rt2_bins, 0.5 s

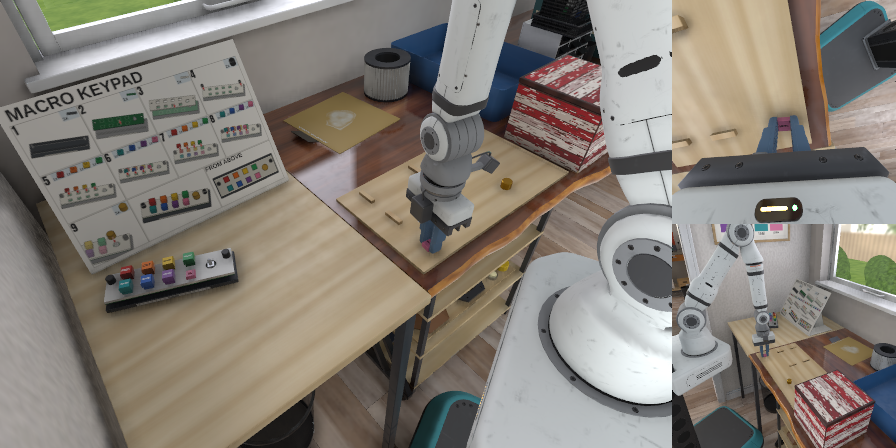R 325 -159 23, 1 0 -100, -85 52 -1, 17. Base. Camera 202 366 577, 37 -61 -70, -87 -49 -4

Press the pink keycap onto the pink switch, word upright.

0 148 144 161 126 129 155 255 128 128 128
